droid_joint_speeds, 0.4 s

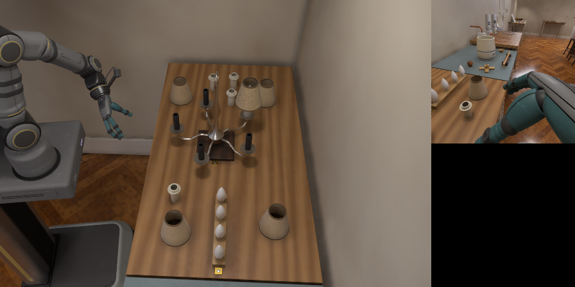R joints -35 6 14 134 130 -76 18, 348 78 260, 63 -17 -75, -27 -96 0, 81, tips 13 -10 103, 18 89 104, 3 90 105. Torso joints 591. Base. Camera 556 -810 1165, 7 65 -76, 100 -10 1

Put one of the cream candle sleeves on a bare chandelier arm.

[0.00, -0.01, 0.00, 0.01, 0.00, 0.00, 0.00, 0.00, 0.000, 0.000, 0.000, 0.000, 0.000, 0.000, 0.000, 0.000, 0.000, 0.000, 0.193, 0.178, -0.130]
